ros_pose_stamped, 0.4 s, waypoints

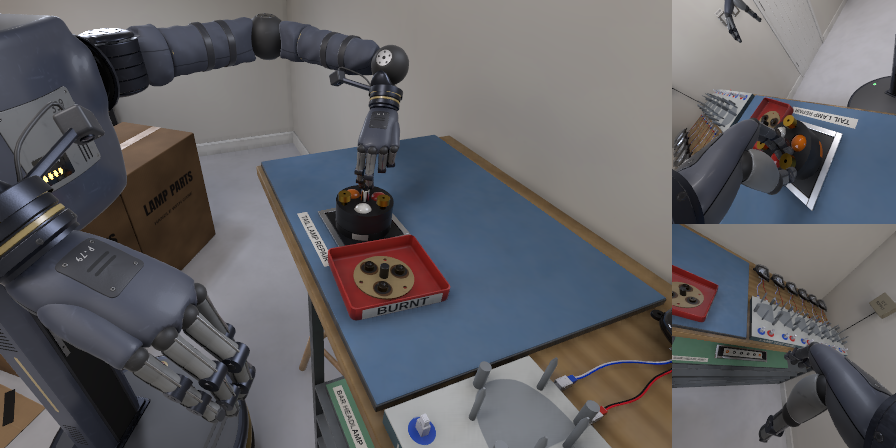R 430 -261 208, 0 0 -100, 100 0 0, 96, tips 15 -12 123, 21 106 124, 4 106 125, -13 107 122, -28 104 102. L 539 263 105, 0 0 -100, 6 100 0, 16, tips 16 -31 125, 25 -62 125, 6 -63 126, -10 -42 56, -22 -41 51. Base. Camera 595 -430 497, -14 79 -59, 98 18 1
right_pose: {position: {x: 0.4302, y: -0.2615, z: 0.2080}, orientation: {x: 0.707, y: 0.707, z: 0.000, w: 0.001}}
right_gripper: {position: 0.0960}
right_thumb: {thumb_x: 0.0150, thumb_y: -0.0120, thumb_z: 0.1231}
right_index: {index_x: 0.0211, index_y: 0.1057, index_z: 0.1242}
right_middle: {middle_x: 0.0040, middle_y: 0.1063, middle_z: 0.1253}
right_ring: {ring_x: -0.0125, ring_y: 0.1067, ring_z: 0.1216}
right_little: {little_x: -0.0281, little_y: 0.1044, little_z: 0.1022}
left_pose: {position: {x: 0.5395, y: 0.2628, z: 0.1051}, orientation: {x: 0.029, y: 1.000, z: -0.001, w: 0.001}}
left_gripper: {position: 0.0161}
left_thumb: {thumb_x: 0.0156, thumb_y: -0.0314, thumb_z: 0.1245}
left_index: {index_x: 0.0245, index_y: -0.0619, index_z: 0.1252}
left_middle: {middle_x: 0.0063, middle_y: -0.0630, middle_z: 0.1257}
left_ring: {ring_x: -0.0102, ring_y: -0.0425, ring_z: 0.0561}
left_little: {little_x: -0.0218, little_y: -0.0415, little_z: 0.0514}
base: {forward: 0.0000, left: 0.0000, turn_left: 0.000}

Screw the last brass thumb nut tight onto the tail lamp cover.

right_pose: {position: {x: 0.4303, y: -0.2614, z: 0.2080}, orientation: {x: 0.707, y: 0.707, z: 0.000, w: 0.000}}
left_pose: {position: {x: 0.5391, y: 0.2612, z: 0.1053}, orientation: {x: 0.449, y: 0.894, z: 0.000, w: 0.003}}
left_gripper: {position: 0.0014}
left_thumb: {thumb_x: 0.0157, thumb_y: -0.0494, thumb_z: 0.1185}
left_index: {index_x: 0.0228, index_y: -0.0539, index_z: 0.1226}
left_middle: {middle_x: 0.0059, middle_y: -0.0547, middle_z: 0.1224}
left_ring: {ring_x: -0.0103, ring_y: -0.0427, ring_z: 0.0558}
left_little: {little_x: -0.0212, little_y: -0.0410, little_z: 0.0518}
